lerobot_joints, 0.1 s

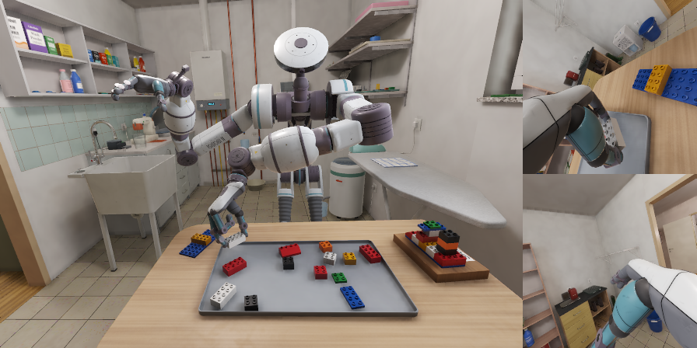R joints 22 59 46 136 -138 78 -99, 567 -548 495, 82 20 -54, 45 -80 39, 119, tips 21 -14 152, 30 130 154, 6 130 155. L joints 110 4 -104 93 38 -72 54, 716 -240 69, 30 32 -90, -75 66 -2, 39, tips 21 -13 153, 22 -90 155, 9 -54 82. Torso joints 468. Camera 1380 -53 482, -95 -12 -29, -11 99 -5
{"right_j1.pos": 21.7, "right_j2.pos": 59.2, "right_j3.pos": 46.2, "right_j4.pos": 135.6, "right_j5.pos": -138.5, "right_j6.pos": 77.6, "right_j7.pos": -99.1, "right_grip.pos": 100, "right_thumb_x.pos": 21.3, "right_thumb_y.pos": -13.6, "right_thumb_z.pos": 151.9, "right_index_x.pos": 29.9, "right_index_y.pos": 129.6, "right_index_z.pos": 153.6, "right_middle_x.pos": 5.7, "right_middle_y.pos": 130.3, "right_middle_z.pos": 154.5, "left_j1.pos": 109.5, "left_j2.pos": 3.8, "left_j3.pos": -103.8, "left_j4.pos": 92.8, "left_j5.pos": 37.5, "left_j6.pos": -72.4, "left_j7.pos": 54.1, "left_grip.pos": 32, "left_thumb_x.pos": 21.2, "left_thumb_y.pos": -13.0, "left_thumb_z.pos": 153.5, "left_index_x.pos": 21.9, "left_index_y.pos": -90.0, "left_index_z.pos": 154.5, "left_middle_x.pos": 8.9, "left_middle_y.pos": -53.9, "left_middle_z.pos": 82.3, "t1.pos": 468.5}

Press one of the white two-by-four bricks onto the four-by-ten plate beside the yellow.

{"right_j1.pos": 21.7, "right_j2.pos": 59.2, "right_j3.pos": 46.2, "right_j4.pos": 135.6, "right_j5.pos": -138.4, "right_j6.pos": 77.6, "right_j7.pos": -99.1, "right_grip.pos": 100, "right_thumb_x.pos": 21.2, "right_thumb_y.pos": -13.5, "right_thumb_z.pos": 151.9, "right_index_x.pos": 30.0, "right_index_y.pos": 129.5, "right_index_z.pos": 153.6, "right_middle_x.pos": 5.7, "right_middle_y.pos": 130.2, "right_middle_z.pos": 154.5, "left_j1.pos": 110.1, "left_j2.pos": 4.3, "left_j3.pos": -103.5, "left_j4.pos": 93.4, "left_j5.pos": 38.5, "left_j6.pos": -66.2, "left_j7.pos": 47.4, "left_grip.pos": 20, "left_thumb_x.pos": 23.8, "left_thumb_y.pos": -48.3, "left_thumb_z.pos": 147.5, "left_index_x.pos": 27.1, "left_index_y.pos": -57.0, "left_index_z.pos": 144.6, "left_middle_x.pos": 8.9, "left_middle_y.pos": -53.9, "left_middle_z.pos": 79.6, "t1.pos": 468.4}
